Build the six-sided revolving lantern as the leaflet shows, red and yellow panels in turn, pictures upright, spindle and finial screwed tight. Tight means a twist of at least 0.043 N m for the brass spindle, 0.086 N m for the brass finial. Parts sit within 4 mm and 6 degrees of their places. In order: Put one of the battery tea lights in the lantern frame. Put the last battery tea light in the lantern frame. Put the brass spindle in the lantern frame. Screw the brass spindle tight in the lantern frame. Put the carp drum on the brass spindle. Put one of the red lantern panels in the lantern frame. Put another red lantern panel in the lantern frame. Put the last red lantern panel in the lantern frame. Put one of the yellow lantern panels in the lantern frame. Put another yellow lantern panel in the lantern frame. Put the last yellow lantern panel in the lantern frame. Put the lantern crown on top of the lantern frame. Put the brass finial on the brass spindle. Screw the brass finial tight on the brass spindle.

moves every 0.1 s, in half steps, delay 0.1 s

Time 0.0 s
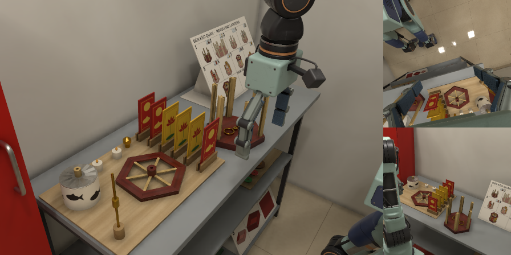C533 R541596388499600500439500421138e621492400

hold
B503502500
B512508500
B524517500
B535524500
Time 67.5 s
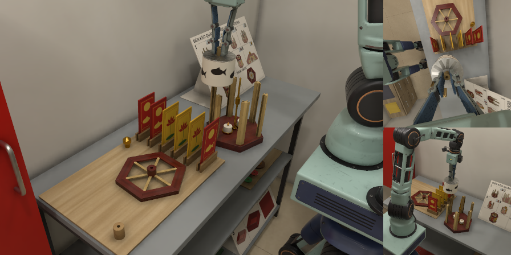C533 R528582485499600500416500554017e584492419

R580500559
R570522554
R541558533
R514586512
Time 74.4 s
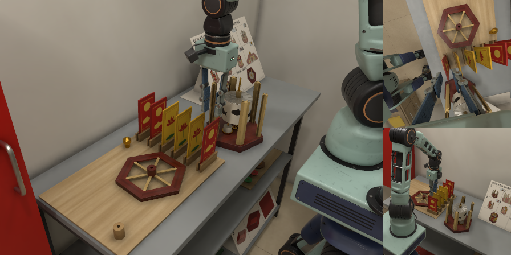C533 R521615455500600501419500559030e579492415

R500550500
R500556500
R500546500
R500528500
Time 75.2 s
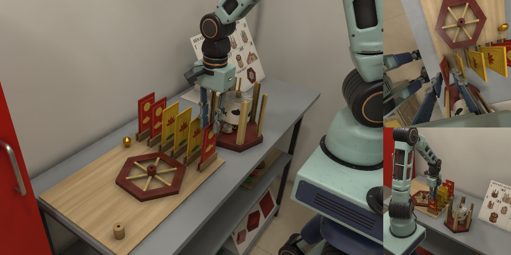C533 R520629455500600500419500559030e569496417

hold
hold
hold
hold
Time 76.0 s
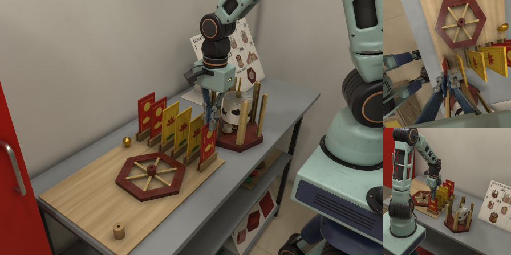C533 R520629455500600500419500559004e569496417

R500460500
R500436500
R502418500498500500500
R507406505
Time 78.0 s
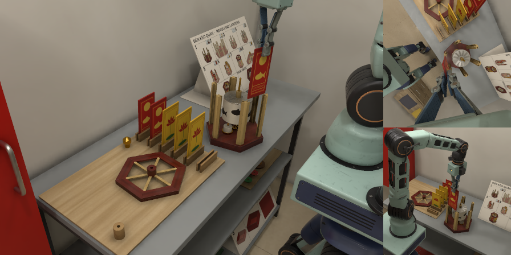C533 R558583484500600500441500580004e605489413

hold
R500500500
R500504500
R500508500500500498500
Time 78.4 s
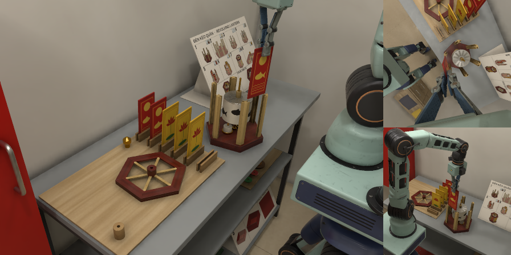C533 R558583484500600500441500581004e605489413

R500510500
R500510500
R500508500
R500506500
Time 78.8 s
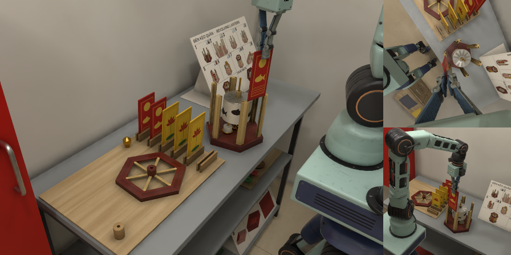C533 R558585484501600500441500581004e604489413

R500506500
R500508500
hold
hold
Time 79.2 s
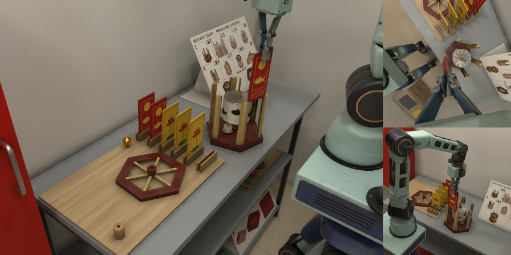C533 R558587484501600500441500581004e604489414

hold
R500516500
R500534500
R500554500
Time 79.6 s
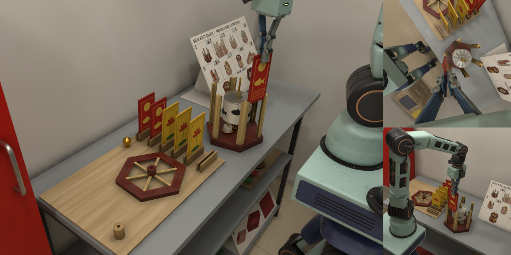C533 R558589484501600500441500580004e603489414

R500566498
R500576500502502500500
R500576500
R502574500e447506516
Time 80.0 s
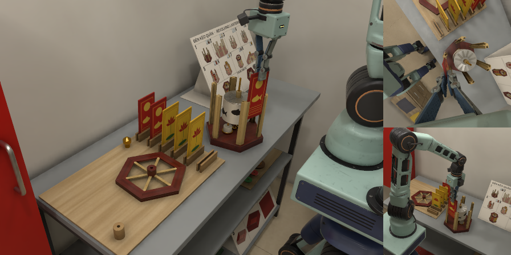C533 R558604484501600500441500581004e596490417

R502574500e440510519
R500566500
R500558500
R500542500
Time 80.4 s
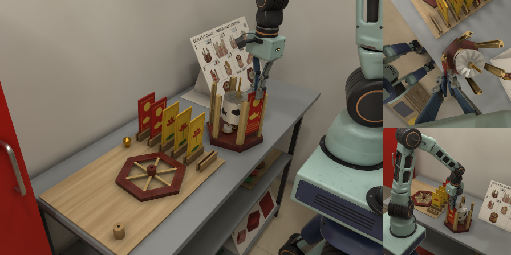C533 R558620484501600500441500581004e584492421

R500526500
R500512500
hold
R500500500
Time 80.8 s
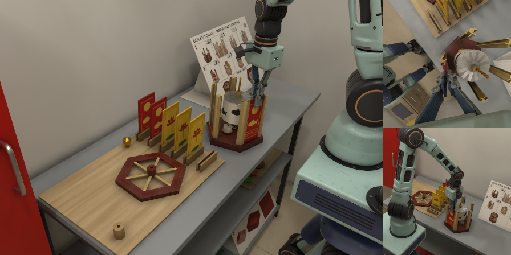C533 R558625484500600500441500581004e578494424

hold
R500500500500500500514
hold
hold
hold
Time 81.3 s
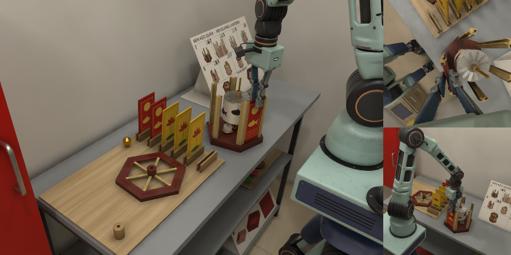C533 R558625484500600500441500581020e578494424

hold
hold
hold
R500480500
R496460499500500500510
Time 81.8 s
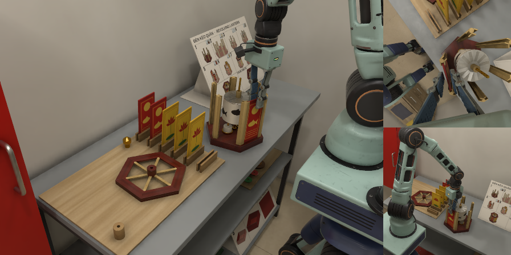C533 R558625484500600500441500581020e578494424

R472450498500496500500
R442452497500494500500
R415466498498492500500
R397480498498488500500
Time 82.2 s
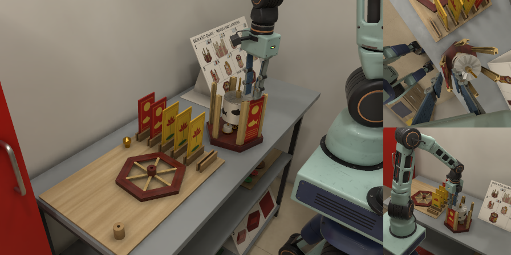C533 R552615484500600501439499580030e583492420

R391492497500486500500
R389494496500486500500
R389496496500486502500
R389498498500484502500
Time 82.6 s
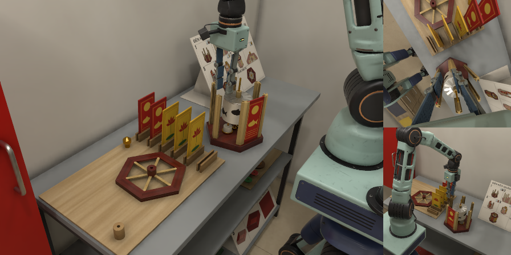C533 R525612483501600500431500572030e567497422

R391498499500484502500
R389498496500484502500
R389498496500486502500
R393500497502488502500
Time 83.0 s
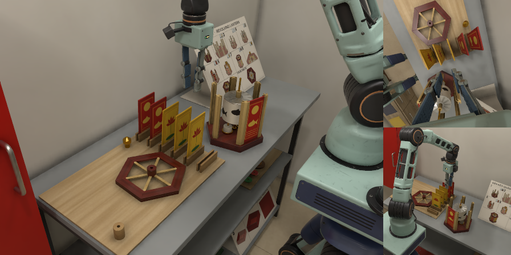C533 R504611482501600500424501565030e556503423

R405504497502490502500
R421508497500492502500
R455516501
R482522501
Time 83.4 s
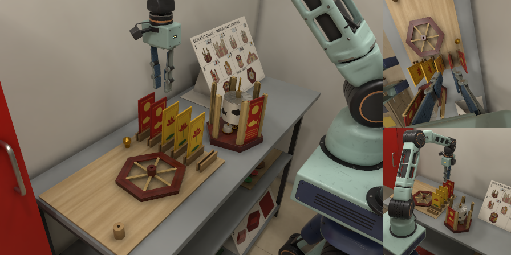C533 R483612481501600500419501559030e544512426

hold
R502504500
hold
hold
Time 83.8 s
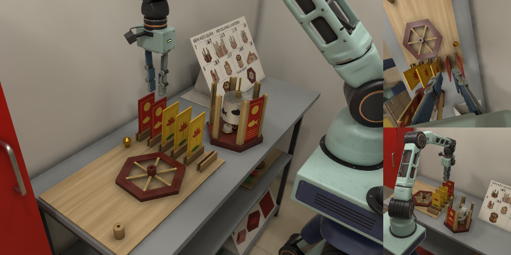C533 R481615481500600500419500558030e542514427

R497496508
R495494515
R498502514
R499508508
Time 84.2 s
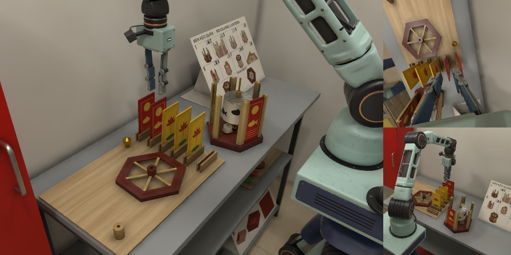C533 R480614483500600500419500558030e542515427

R497506504
hold
hold
hold
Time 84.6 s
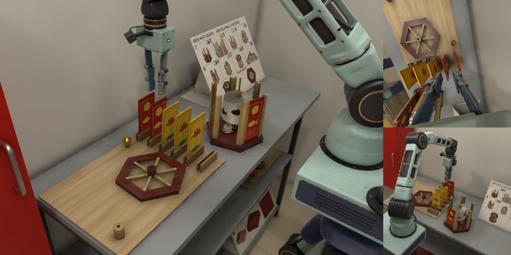C533 R480616484500600500419500558030e541515428

R502518498502498500500
R502536498
R500552498
R500558500
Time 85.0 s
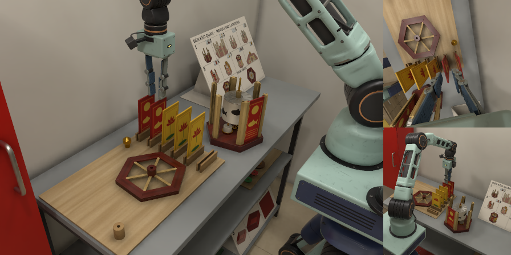C533 R480621484500600501418499558030e541516428

R500548500
R500530500
R502512500
hold
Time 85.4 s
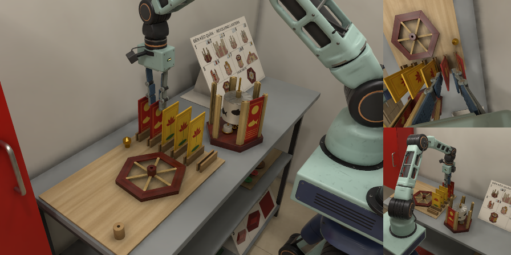C533 R480630484500600500418500558030e538520429

hold
R500500500500500500470
hold
hold
